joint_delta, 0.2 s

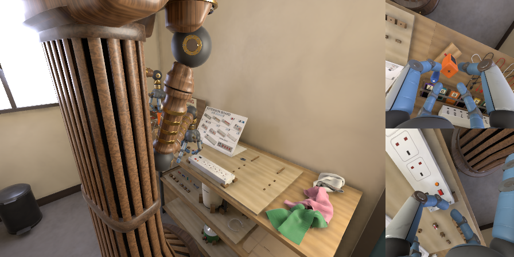R joints 49 -18 -75 113 -18 -108 -79, 405 33 81, 0 0 -100, -15 99 0, 13, tips 0 -16 163, 146 0 158, 0 16 163, -146 0 157. L joints 77 88 -110 104 83 -71 -7, 582 527 256, 0 0 -100, -82 57 0, 62, tips 0 41 179, 40 0 179, 0 -41 179, -41 0 179. Torso joints 509. Camera -393 -626 677, 72 58 -37, 63 -78 0

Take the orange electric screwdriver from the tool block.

R500500500500500500500501t500500500i500500500m500500500r500500500 L498496494501491501496501t500500500i500500500m500500500r500500500
